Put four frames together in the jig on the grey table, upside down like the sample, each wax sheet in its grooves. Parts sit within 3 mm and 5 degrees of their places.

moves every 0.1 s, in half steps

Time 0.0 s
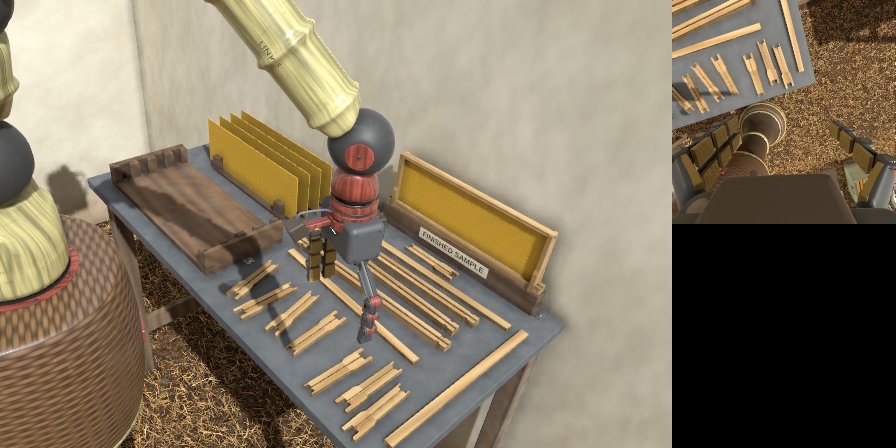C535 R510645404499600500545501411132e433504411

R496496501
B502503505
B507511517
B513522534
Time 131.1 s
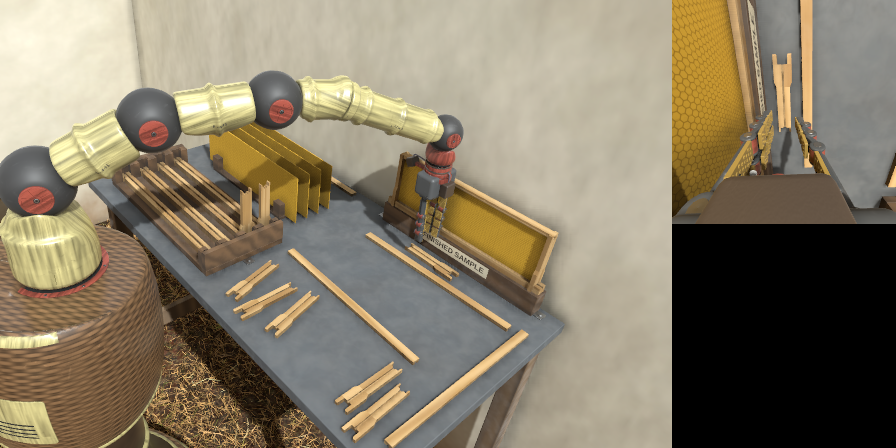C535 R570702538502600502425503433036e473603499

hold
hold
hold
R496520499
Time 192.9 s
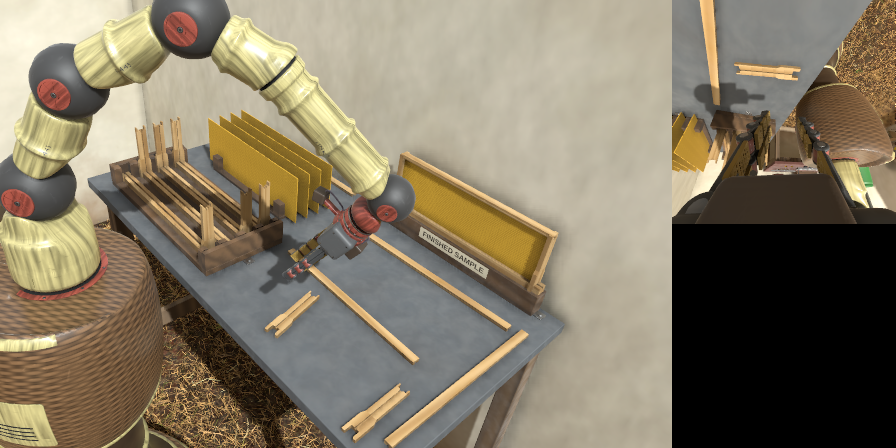C535 R493679466448580529451499413043e448556455

R554512450488564481500
R554512450485562481500
R556512448483562483500
R556510448480562486500
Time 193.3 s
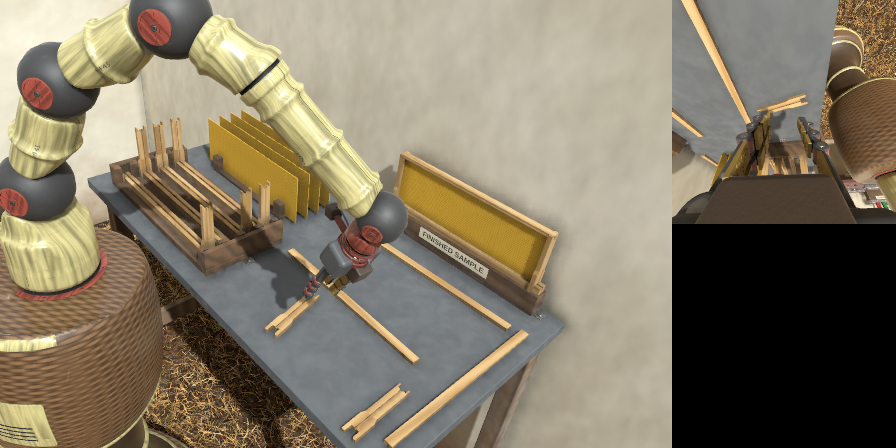C535 R506682455474589538417499445043e444554446

R554512450480562488500
R556512451479564490500
R556514448479564493500
R556512448477562497500
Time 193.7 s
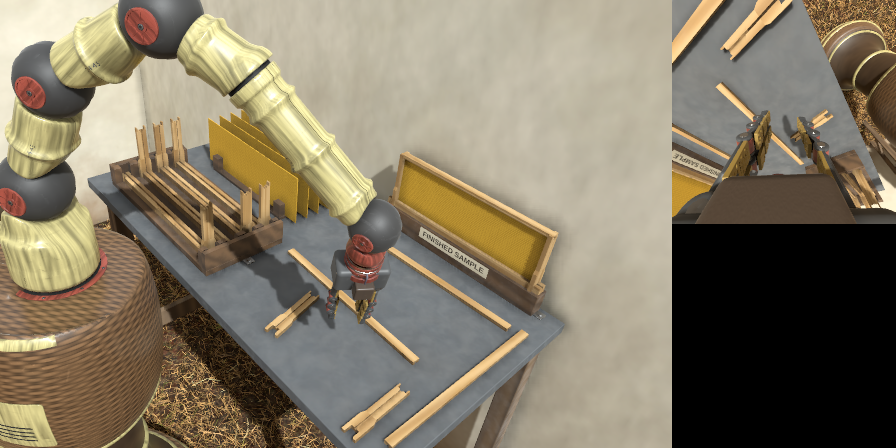C535 R518685443496595531401499490043e441553443

R552512453479558498500
R532506472484536498500
R507500493493512498500
hold
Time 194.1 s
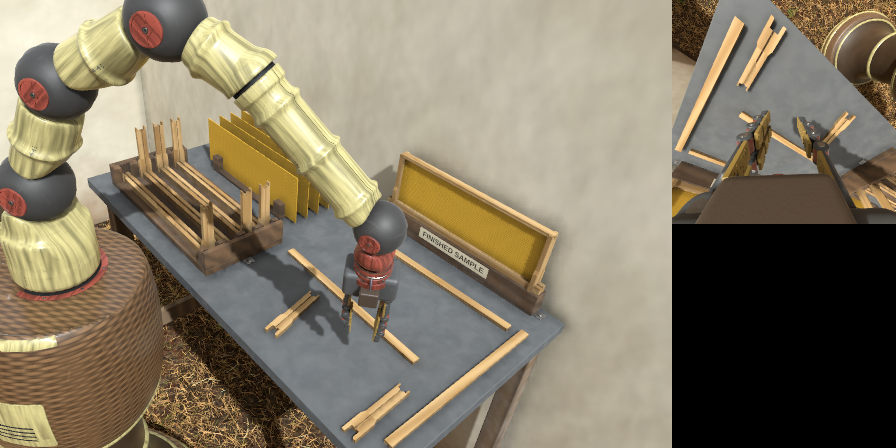C535 R524687438502597523401499512043e442553443

hold
hold
hold
R497498500
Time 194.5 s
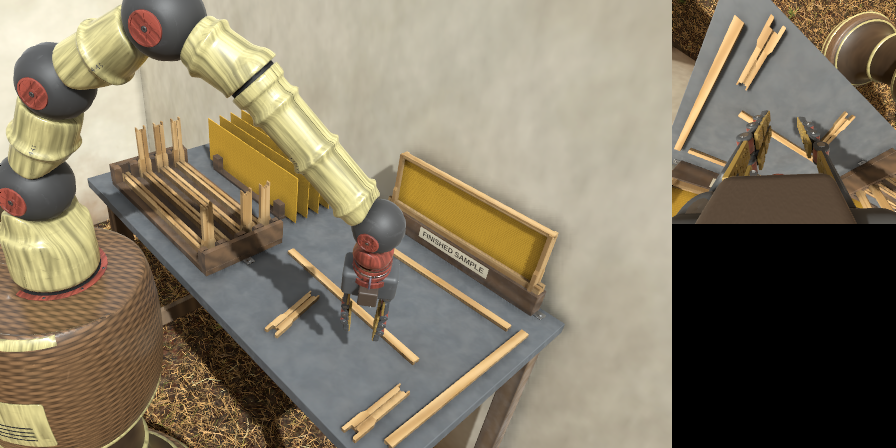C535 R524687438502597523401499512043e442553443

R494498503
hold
hold
hold
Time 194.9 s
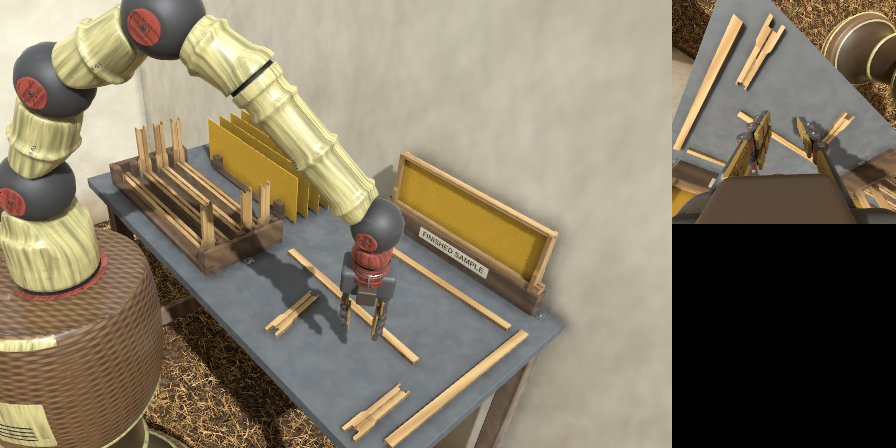C535 R523687439502597523401499512043e442553443

R522502476491528503500
R546508453482554504500
R556514446479564507500
R554518447480564508500
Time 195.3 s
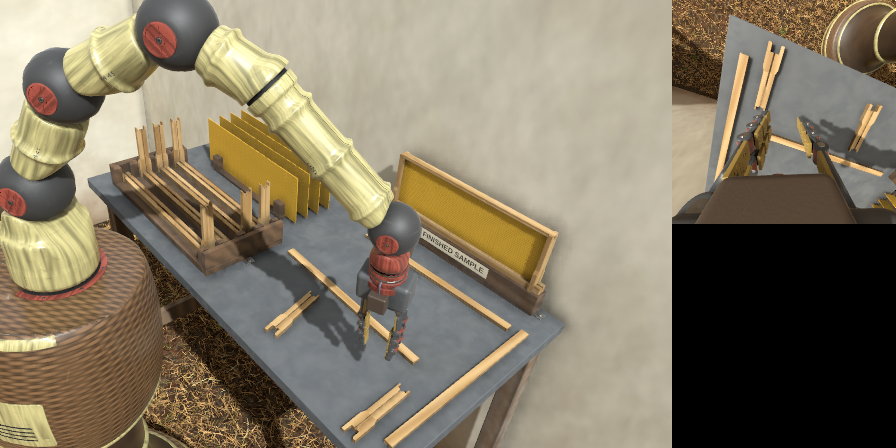C535 R533690430503599510412498547043e447557443

R549530450481560510500
R542540457486550508500
R524548473491532506500
R507544490
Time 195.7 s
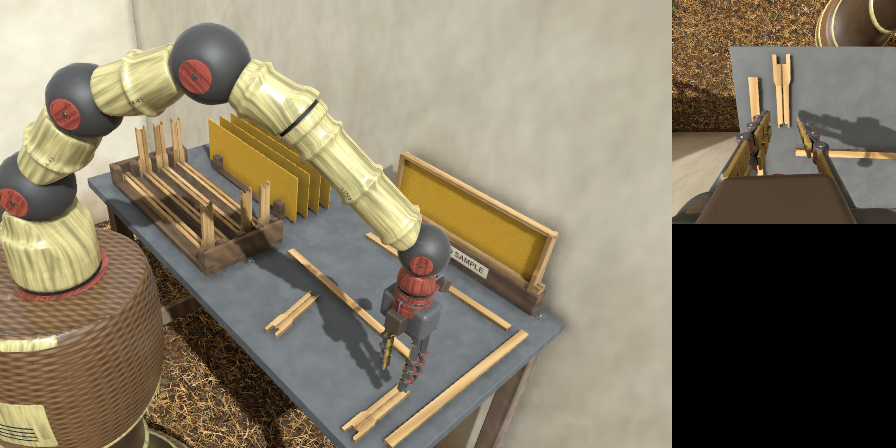C535 R541699422498600501430498572043e457567441

R499524499
hold
hold
R497498500
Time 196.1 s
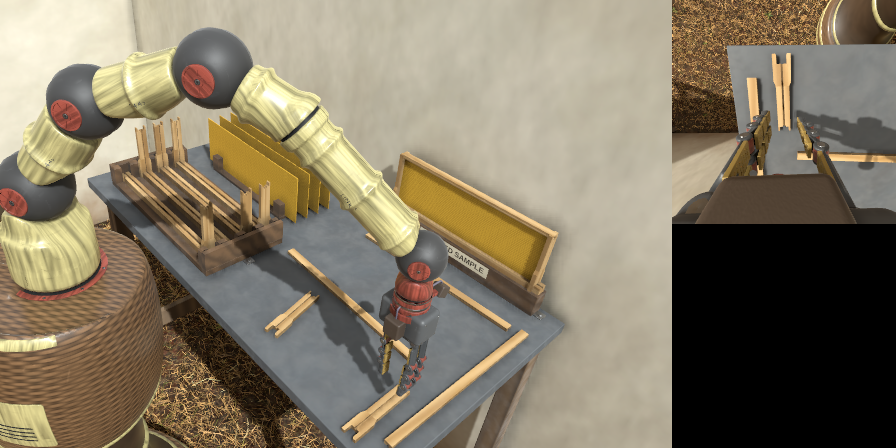C535 R540701422499600500430499572043e458568441

R497502500
R497522500
R497544500
R497558500
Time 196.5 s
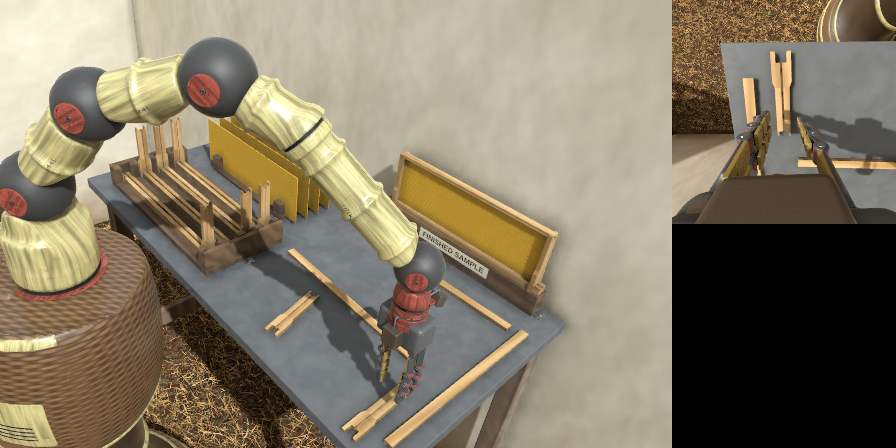C535 R540708422499600501430499572043e460571441

R500556500499500499500
R497544500
R497530500499500499479
R497514500
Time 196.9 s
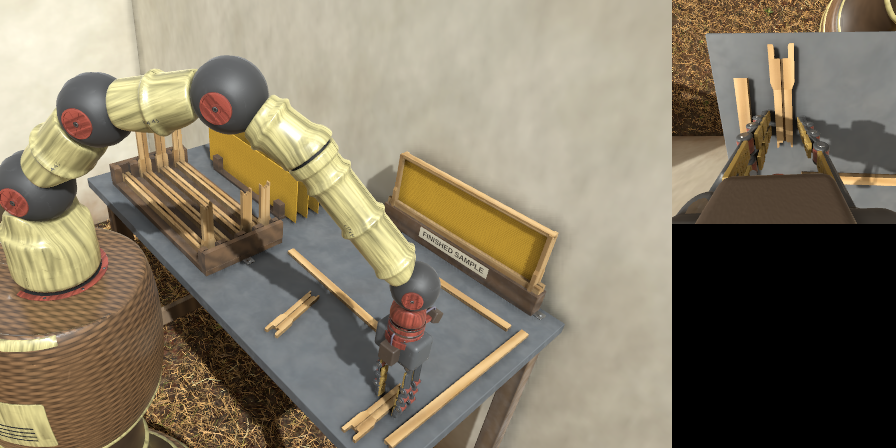C535 R540718422499600500430500572043e463577440

R497504500
hold
hold
R499498499500500500480
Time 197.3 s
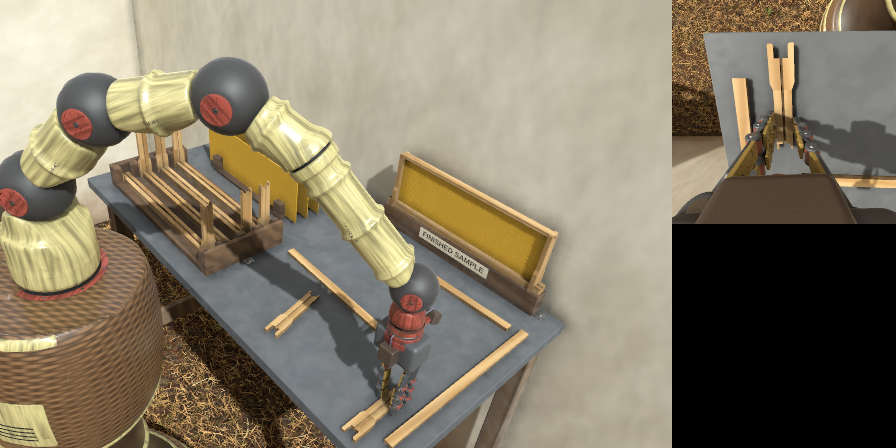C535 R540718422499600500430500572026e464578440

hold
hold
hold
hold
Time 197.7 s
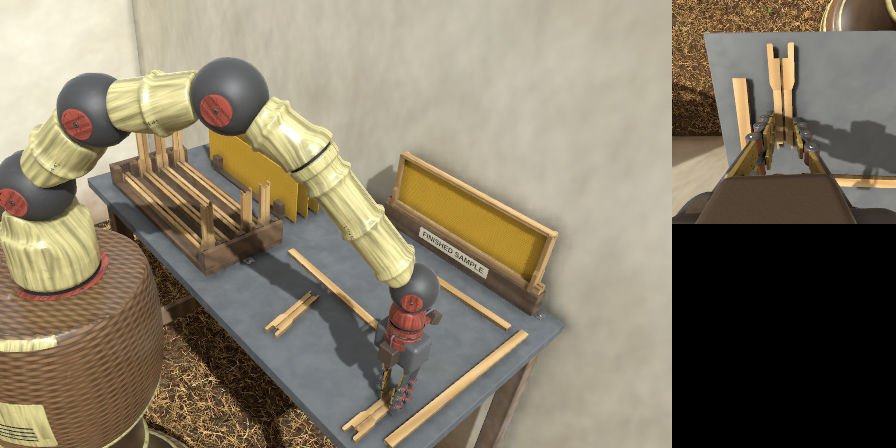C535 R540718422499600500430500572026e464578440

hold
R496470504500496500500
R490446510501490499500
R478436524503470497500
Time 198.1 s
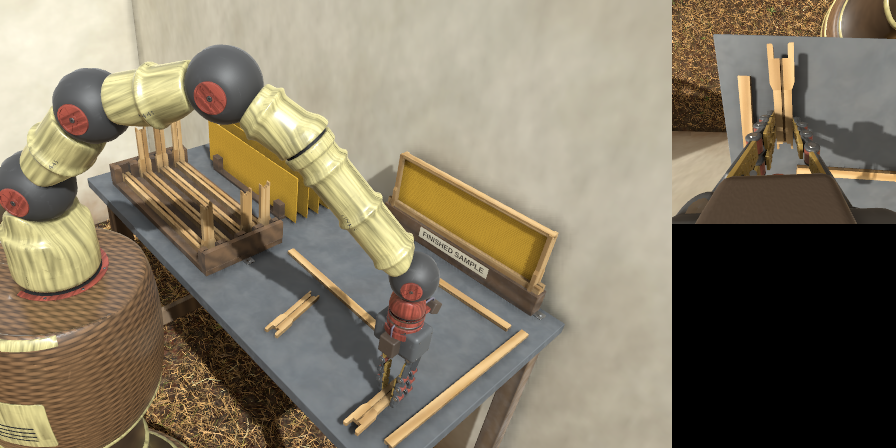C535 R539711423500600500426500567026e461574441

R460450539506448497500
R454462547507436499500
R454472550507434499500
R454478550508432500500
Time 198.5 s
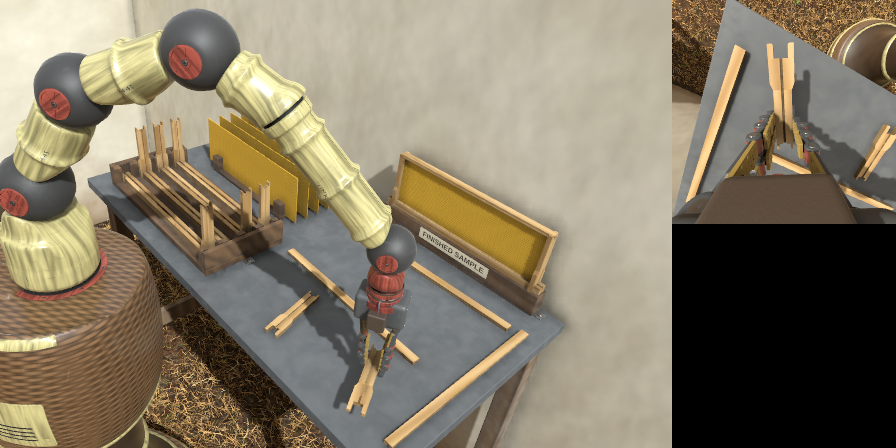C535 R530704434501600505403500526026e453564445

R453480552508432500500
R453478552508432500500
R451478550508432503500
R451478550508432503500
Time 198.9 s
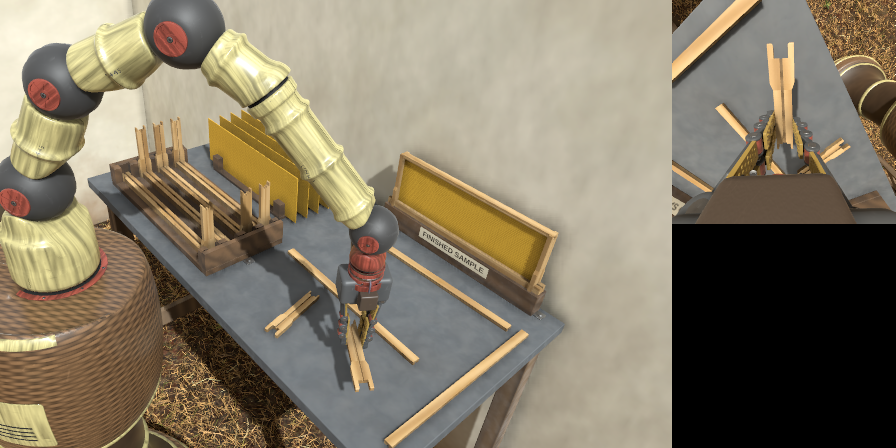C535 R520700445497599511403499475026e447558449

R453480549508430503500
R453478549508430506500
R453478549507432507500
R451478550506432506500
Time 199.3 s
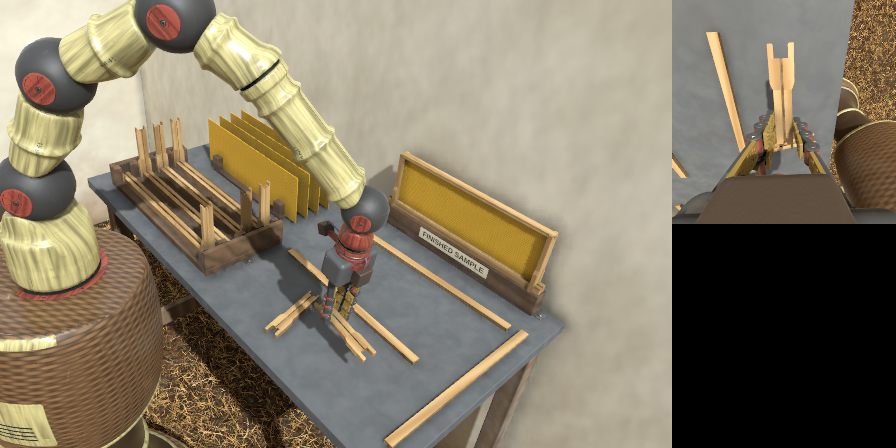C535 R510696456487598512428499431026e443554453

R450480549506432506500
R451478547506432509500
R451478547504432510500
R454478547503432509500
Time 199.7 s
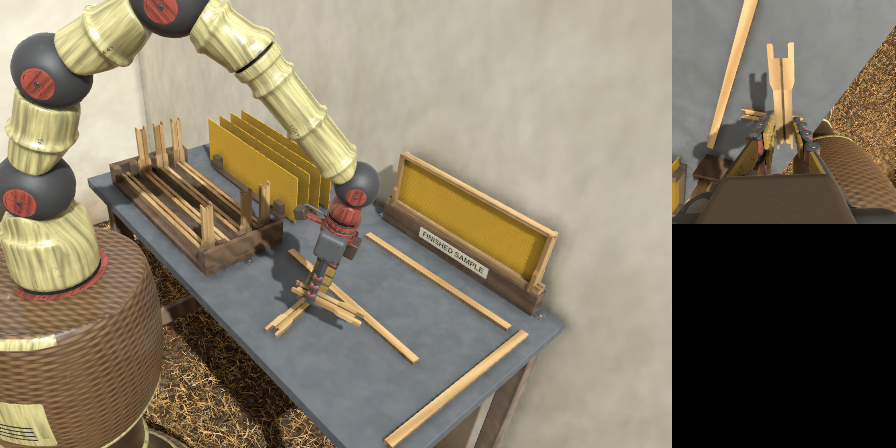C535 R500691467477597506472499404026e440551460

R453478549503432509500
R450478549503434511500
R450478549500434514500
R450478549497434514500
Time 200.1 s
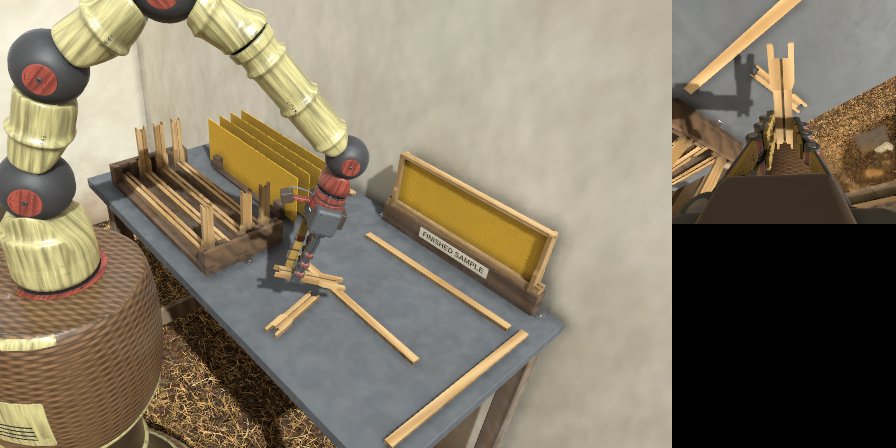C535 R489687478469595493522500402026e436549469

R451478547496434515500
R451478547494434517500
R450478549491434517500
R450476549486436517500
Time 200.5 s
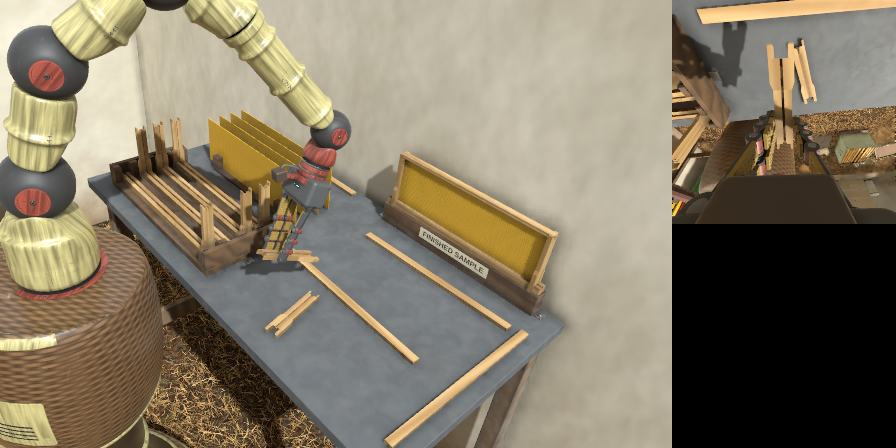C535 R479683488467590471566500425026e432547480

R450476549483438517500
R451478547480438517500
R451478547476438515500
R451476547472440514500
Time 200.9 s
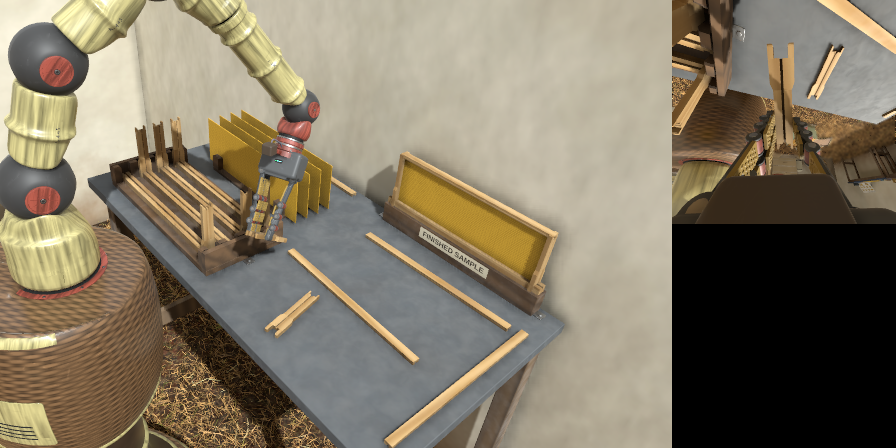C535 R469679499478579442593500464026e426548494

R453476549469442511500
R453478549466444508500
R454478545467448504500
R471484528479468501500
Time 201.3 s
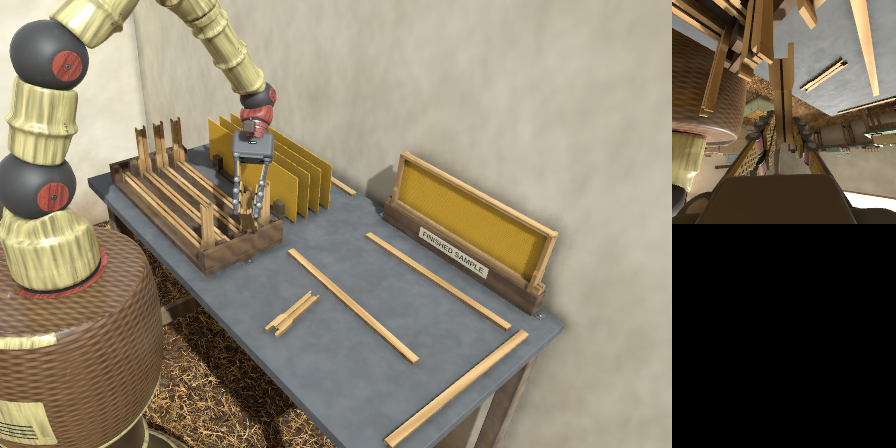C535 R460674510503561421600500504026e416550510

hold
Re513502513
hold
hold
